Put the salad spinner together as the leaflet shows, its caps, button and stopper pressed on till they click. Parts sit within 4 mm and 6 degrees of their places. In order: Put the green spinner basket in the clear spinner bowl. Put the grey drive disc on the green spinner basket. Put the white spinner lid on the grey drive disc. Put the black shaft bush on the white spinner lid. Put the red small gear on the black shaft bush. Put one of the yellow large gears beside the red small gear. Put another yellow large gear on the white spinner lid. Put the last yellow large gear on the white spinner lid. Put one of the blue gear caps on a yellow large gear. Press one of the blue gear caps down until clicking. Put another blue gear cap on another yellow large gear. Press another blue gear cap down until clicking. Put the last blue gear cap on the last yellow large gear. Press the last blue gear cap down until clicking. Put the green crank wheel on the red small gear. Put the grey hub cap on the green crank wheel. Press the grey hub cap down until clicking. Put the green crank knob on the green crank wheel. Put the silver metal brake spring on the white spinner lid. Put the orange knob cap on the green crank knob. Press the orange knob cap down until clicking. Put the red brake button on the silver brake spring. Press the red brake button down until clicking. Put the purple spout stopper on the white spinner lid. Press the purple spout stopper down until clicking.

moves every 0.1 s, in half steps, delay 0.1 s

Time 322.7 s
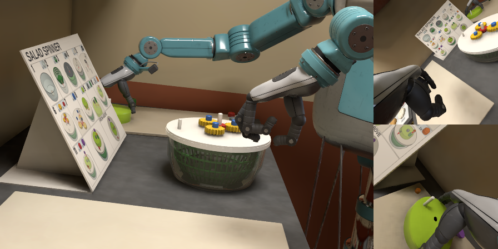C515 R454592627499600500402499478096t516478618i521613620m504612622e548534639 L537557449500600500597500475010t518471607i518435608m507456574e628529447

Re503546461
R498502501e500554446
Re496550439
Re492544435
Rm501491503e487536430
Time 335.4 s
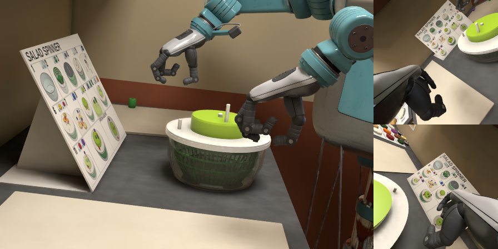C515 R497556556498600500406498467026t516518607i516574608m506544574e531502637 L537557449500600500597500475010t518471607i518435608m507456574e628529447

R459514606i500499500
R467516608499502498500t500501500i500498500e557434547
R475516611499504498500t501505499i501495499m500500498e555440538
R487516612t500499500i500499500m501500500e553444529
R497516611500504500500t501500500i499502500m500500501
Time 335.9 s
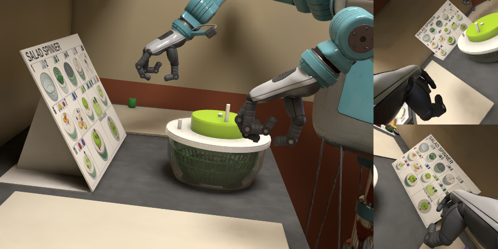C515 R487559581499600500405499469022t516520606i517571607m506544574e545485650 L537557449500600500597500475010t518471607i518435608m507456574e628530447

R511518611t500499501i499504501
R521518608500502500500
R533520606500504500500
R545522603
R556522597500504500500
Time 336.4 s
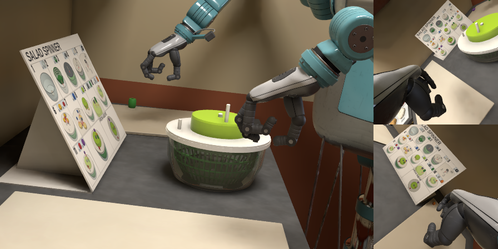C515 R490564612499600500404499473022t517521607i517573608m506544574e559472656 L537557449500600500597500475010t518471607i518435608m507456574e628529447

R564522591
R572522585499502498500
R578522580501504497500
R584524574
R588524568
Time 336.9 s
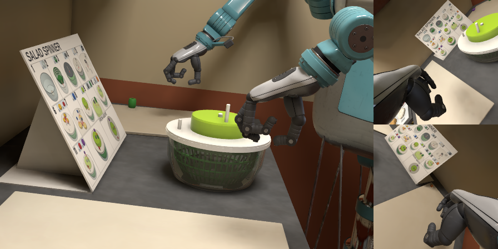C515 R507570636499600500403499476022t517521607i517573608m506544574e577469661 L537557449500600500597500475010t518471607i518435608m507456574e628529447

R592526563499502498500
R590526555499504498500
R572520540
R551514526
R538512519
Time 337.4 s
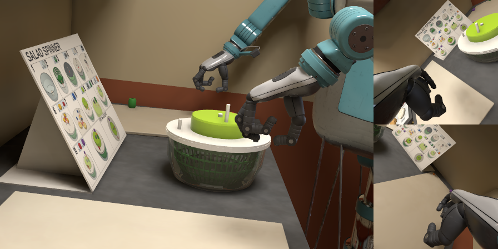C515 R530576651499600499403499478022t517521607i517573608m506544574e597472662 L537557449500600500597500475010t518471607i518435608m507456574e628529447

R537514515
R538514517499502498500e516498496
R550520520e507492496
R565530528502504499500e501492497
R560534526e504504500
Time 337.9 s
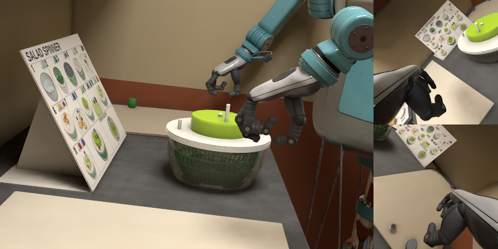C515 R541580655500600499402500478022t517521607i517573608m506544574e602472662 L537557449500600500597500475010t518471607i518435608m507456574e628529447

R541534515e506516504
R521524505500502500500e502514504
Re495506503
hold
R500500500
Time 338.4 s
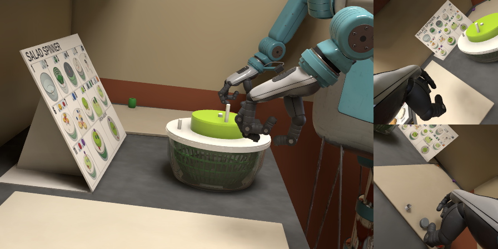C515 R550587659500600500402500481022t517521607i517573608m506544574e603474662 L537557449500600500597500475010t518471607i518435608m507456574e628529447

hold
hold
R498522501
R498544501
R498552501e495548512
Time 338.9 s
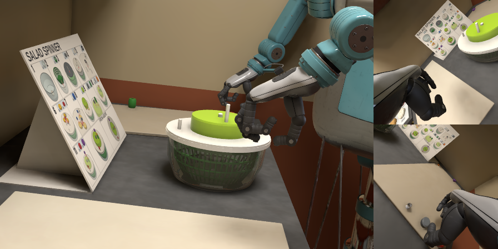C515 R550590659500600500402500481022t517521607i517573608m506544574e603476663 L537557448500600500597500475010t518471607i518435608m507456574e628529447

R500546500502498499500e497542508
R500534500e506536504
R500524500e516532501
R501512502e513518500
hold
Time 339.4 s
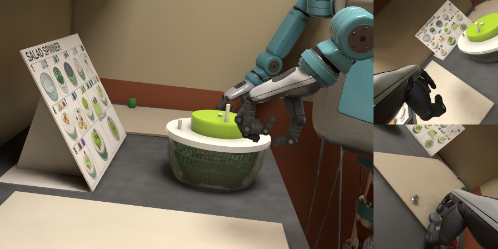C515 R550599659500600500402500480022t517521607i517573608m506544574e604487664 L537557449500600500597500475010t518471607i518435608m507456574e628530447

hold
R500500500
hold
Rt501505500i501495500
hold
R500498500i500495500
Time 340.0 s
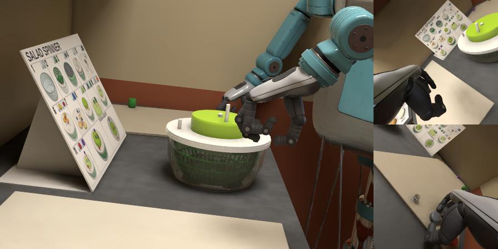C515 R550599659500600500402500480021t517522607i517572608m506544574e605487664 L537557449500600500597500475010t518471607i518435608m507456574e628529447

Ri500495500
Rt500501499i501495500
Rt500502500i501495500
Rt499500500i500499500
Rt500501499i500498499m500500499
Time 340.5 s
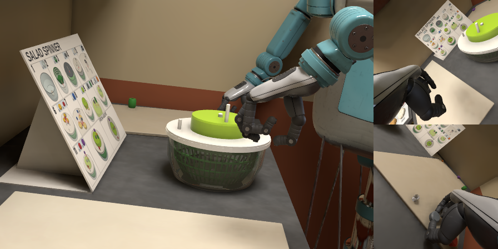C515 R550599659500600500402500480013t518526607i518564608m506544574e605487664 L537557449500600500597500475010t518471607i518435608m507456574e628529447

Rt500503498i500497498m500500497
Rt501505498i501495497
Rm500500497
Rt500505499i501494498m500500497
Rm500500497
